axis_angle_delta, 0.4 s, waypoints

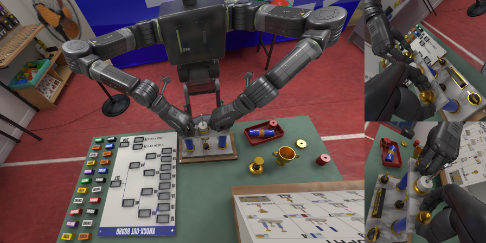R 448 -74 1064, 0 0 -100, 44 90 -1, 21, tips 18 30 123, 23 66 124, 6 66 124, -10 40 63, -21 40 57. L 449 77 1064, 0 0 -100, 11 99 0, 30, tips 15 -24 124, 24 -69 125, 6 -70 125, -10 -40 66, -21 -39 59. Base. Camera 831 22 1641, -59 -15 -80, 0 98 -18

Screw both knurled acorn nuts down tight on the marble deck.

right position: 0.1 0.1 0.0; rotation: 0.08 0.00 1.00 6.5; gripper: 2.7; thumb: -0.4 -0.3 0.1; index: 0.0 0.3 0.1; middle: 0.0 0.2 0.1; ring: -0.1 0.1 -0.4; little: 0.1 0.1 -0.2
left position: 0.0 0.1 0.0; rotation: 0.00 -0.07 1.00 6.0; gripper: 3.3; thumb: 0.0 0.1 0.1; index: 0.0 -0.2 0.0; middle: 0.0 0.0 0.0; ring: 0.0 0.0 0.0; little: 0.0 0.0 0.0
base: 0.0 0.0 0.0
